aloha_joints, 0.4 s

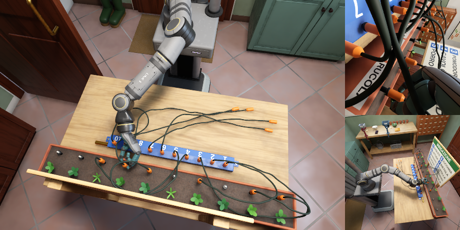R joints -21 77 -60 65 -41 -50 15, 753 -50 124, 78 -34 -52, 40 92 2, 12, tips 12 22 104, 13 56 106, 6 37 60. Torso joints 577. Base. Camera 871 182 892, -40 -13 -91, -21 98 -4
[-0.361, 1.337, -1.053, 1.135, -0.722, -0.875, 0.257, 0.15, 0.012, 0.022, 0.104, 0.013, 0.056, 0.106, 0.006, 0.037, 0.060, 0.577, 0.000, 0.000, 0.000]

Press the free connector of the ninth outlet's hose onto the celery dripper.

[-0.610, 1.138, -1.152, 1.531, -0.756, -0.969, 0.206, 0.15, 0.013, 0.023, 0.105, 0.013, 0.056, 0.106, 0.005, 0.037, 0.062, 0.578, 0.000, 0.000, 0.000]
